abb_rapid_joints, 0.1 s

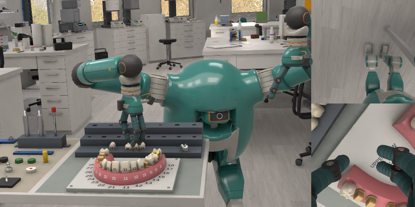R joints 131 87 -80 98 109 -104 9, 505 -321 90, -6 -4 -100, 84 54 -8, 34, tips 0 -26 146, 12 25 147, -12 25 147. L joints 140 70 -67 89 -66 115 -32, 499 200 208, 0 0 -100, 0 -100 0, 126, tips 0 75 145, 12 -74 147, -12 -74 147. Torso joints 315. Base. Camera 1867 -270 510, -97 2 -22, 3 100 -4
T_ROB_R: MoveAbsJ [130.6,86.7,-79.8,97.6,108.6,-103.7,8.5], vmax, fine, tool0;
T_ROB_R: g_MoveTo 33.7;
T_ROB_R: Set_thumb [0.0,-26.0,145.7];
T_ROB_R: Set_index [11.5,25.0,146.7];
T_ROB_R: Set_middle [-11.5,24.6,147.0];
T_ROB_L: MoveAbsJ [139.7,69.7,-67.0,89.3,-66.2,115.3,-31.9], vmax, fine, tool0;
T_ROB_L: g_MoveTo 126.1;
T_ROB_L: Set_thumb [0.0,75.1,145.4];
T_ROB_L: Set_index [11.5,-74.0,146.6];
T_ROB_L: Set_middle [-11.5,-74.0,146.6];
Set_torso [315.2];
Set_base [0.0,0.0,0.0];

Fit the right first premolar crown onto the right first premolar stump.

T_ROB_R: MoveAbsJ [130.3,95.3,-81.5,104.1,112.3,-104.7,28.8], vmax, fine, tool0;
T_ROB_R: g_MoveTo 33.2;
T_ROB_R: Set_thumb [0.0,-26.0,145.6];
T_ROB_R: Set_index [11.5,24.8,146.6];
T_ROB_R: Set_middle [-11.5,24.5,147.0];
T_ROB_L: MoveAbsJ [139.9,69.7,-66.9,89.2,-66.2,115.4,-31.9], vmax, fine, tool0;
Set_torso [314.2];
Set_base [0.0,0.1,0.0];
